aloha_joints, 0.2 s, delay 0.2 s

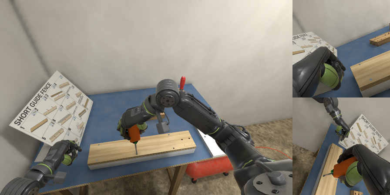R joints 37 42 -26 127 70 -89 -7, 392 -135 1020, 5 0 -100, 46 89 2, 32, tips -3 20 122, 23 62 124, 3 72 125, -13 78 121, -28 68 109. L joints 15 30 -30 109 31 -38 23, 506 74 909, 31 -47 -83, -85 26 -46, 0, tips 21 -44 80, 17 -48 124, 6 -44 75, -10 -40 66, -22 -38 59. Torso joints 468. Base. Camera 96 -39 1448, 70 -35 -63, -45 -89 0
[0.254, 0.517, -0.529, 1.911, 0.547, -0.659, 0.400, 0.00, 0.021, -0.044, 0.080, 0.017, -0.048, 0.124, 0.006, -0.044, 0.075, -0.010, -0.040, 0.066, -0.022, -0.038, 0.059, 0.646, 0.728, -0.460, 2.217, 1.230, -1.547, -0.118, 0.33, -0.003, 0.020, 0.122, 0.023, 0.062, 0.124, 0.003, 0.072, 0.125, -0.013, 0.078, 0.121, -0.028, 0.068, 0.109, 0.468, 0.000, 0.000, 0.000]

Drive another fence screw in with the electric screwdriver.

[0.257, 0.516, -0.529, 1.908, 0.548, -0.660, 0.400, 0.00, 0.022, -0.044, 0.080, 0.017, -0.047, 0.125, 0.006, -0.043, 0.075, -0.010, -0.040, 0.067, -0.022, -0.038, 0.060, 0.609, 0.733, -0.463, 2.208, 1.213, -1.521, -0.132, 0.17, 0.019, 0.070, 0.101, 0.020, 0.045, 0.117, 0.005, 0.056, 0.120, -0.013, 0.072, 0.121, -0.028, 0.068, 0.109, 0.467, 0.000, 0.000, -0.001]
